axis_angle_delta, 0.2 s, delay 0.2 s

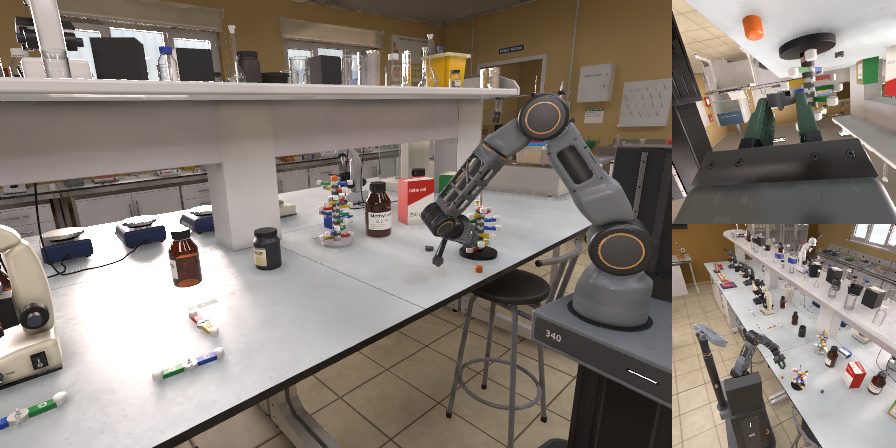R 89 -378 1010, -85 -18 -50, 21 -98 0, 29. Base. Camera 971 379 1369, -48 -84 -26, -86 50 -5

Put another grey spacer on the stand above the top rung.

position: -6.0 -3.6 8.5; rotation: 0.02 -0.08 -1.00 12.2; gripper: 0.0
